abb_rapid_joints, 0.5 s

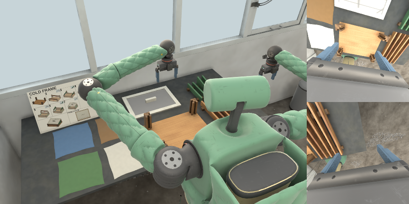R joints -47 84 56 107 89 -100 12, 567 -723 283, 0 0 -100, 0 -100 0, 110. L joints 101 25 -86 102 -79 96 -102, 718 -44 394, 0 0 -100, 0 -100 0, 110. Torso joints 695. Base. Camera -424 492 1235, 72 -28 -63, -38 -92 -3
T_ROB_R: MoveAbsJ [-46.6,84.4,55.9,106.6,88.6,-99.6,12.0], vmax, fine, tool0;
T_ROB_R: g_MoveTo 110.0;
T_ROB_L: MoveAbsJ [101.2,25.0,-86.0,101.6,-78.6,96.2,-102.4], vmax, fine, tool0;
T_ROB_L: g_MoveTo 110.0;
Set_torso [694.9];
Set_base [0.0,0.0,0.0];

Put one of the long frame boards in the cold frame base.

T_ROB_R: MoveAbsJ [-46.6,85.0,54.8,108.5,88.9,-98.6,14.6], vmax, fine, tool0;
T_ROB_R: g_MoveTo 100.0;
T_ROB_L: MoveAbsJ [100.9,27.4,-85.9,103.8,-78.7,96.2,-102.6], vmax, fine, tool0;
Set_base [0.2,-0.1,0.0];
